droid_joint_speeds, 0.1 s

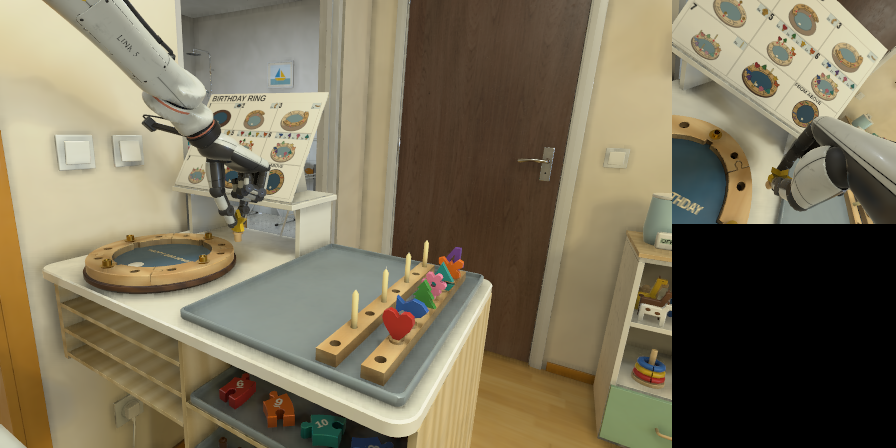R joints -24 11 104 -44 38 42, 662 225 129, 7 -1 -100, 100 -5 7, 0, tips 22 53 176, 23 79 178, 9 64 89, -14 60 80, -31 60 72. Torso joints 387. Base. Camera 53 -385 326, 84 49 -24, 51 -86 4

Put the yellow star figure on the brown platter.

[-0.26, 0.45, -0.57, -0.15, 0.28, 0.15, 1.00, 0.000, 0.000, 0.000, 0.000, 0.000, 0.000, 0.000, 0.000, 0.000, 0.000, 0.000, 0.000, 0.000, 0.000, 0.000, 0.000, 0.000, 0.000, 0.00]
